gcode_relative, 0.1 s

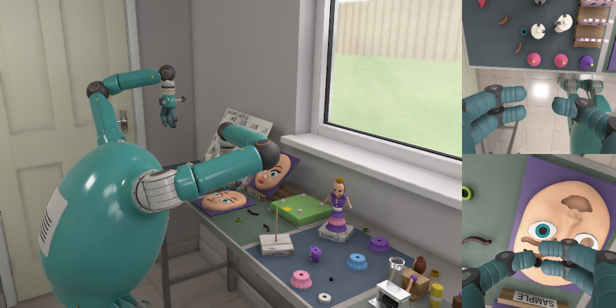R 432 11 72, 0 -1 -100, -34 94 -1, 3, tips 0 -12 130, 12 8 130, -12 9 131. L 347 371 261, 0 0 -100, 0 -100 0, 26, tips 0 22 129, 12 -21 130, -12 -21 130. Base. Camera -289 -1266 675, 48 83 -30, 86 -50 -1

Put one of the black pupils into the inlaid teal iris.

T1 G91 G1 X0.3 Y1.1 Z-0.6 A0.0 B0.0 C0.0 S1.8
T2 G91 G1 X0.0 Y0.0 Z0.0 A0.0 B0.0 C0.0 S25.8
